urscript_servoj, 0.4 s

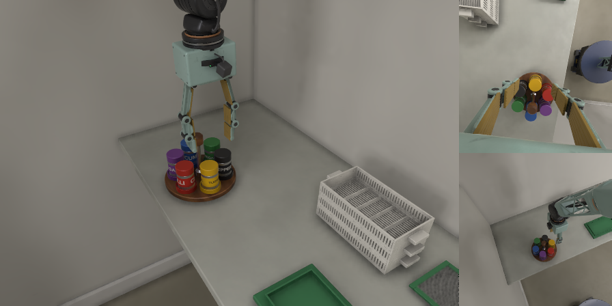R joints -11 36 108 0 35 -78, 753 135 201, 1 0 -100, -100 3 -1, 90. Torso joints 166. Camera 406 -578 694, 40 72 -57, 86 -50 -3
servoj([-0.1846, 0.6294, 1.8851, 0.0009, 0.6153, -1.3592])
rq_move(124)
set_torso([0.166])

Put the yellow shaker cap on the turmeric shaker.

servoj([-0.1636, 0.5799, 1.8621, 0.0004, 0.6965, -1.3793])
